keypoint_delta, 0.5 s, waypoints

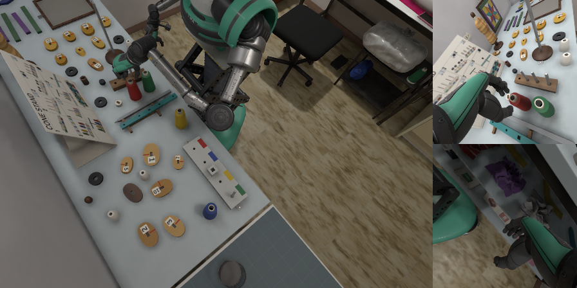R -259 1074 1068, 22 94 27, -56 35 -75, 60, tips 15 9 124, 21 84 125, 4 85 125, -12 85 122, -28 86 109. L -284 782 637, 1 100 2, 98 -1 -19, 30, tips 15 -24 124, 24 -69 125, 7 -70 125, -10 -40 66, -21 -39 60. Base. Camera 1698, 7 91 41, 100 -7 0

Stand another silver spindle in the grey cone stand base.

R500500500497502497503498503t500500500i500501500m500500500r500499500 L432515584501500489493499496t500500500i500500500m500500500r500500500l500500500 B500500500
